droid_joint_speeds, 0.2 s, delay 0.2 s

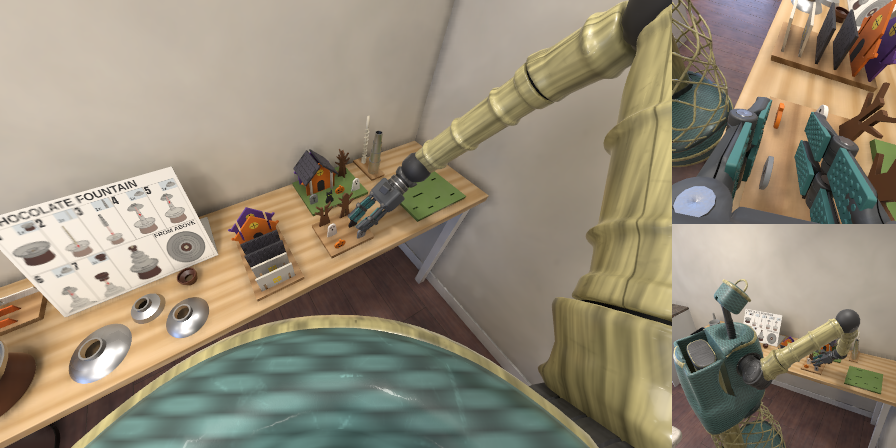R joints 125 23 16 109 23 -50 40, 609 -85 107, -37 71 -60, 88 47 0, 36. Torso joints 673. Base. Head -1 51. Camera 126 -1 696, 63 -1 -78, -2 -100 0

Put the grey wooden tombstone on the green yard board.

[-0.15, 0.00, 0.01, -0.06, -0.01, 0.05, -0.07, 0.68, 0.001, 0.000, 0.000, 0.00, 0.00, 0.00]
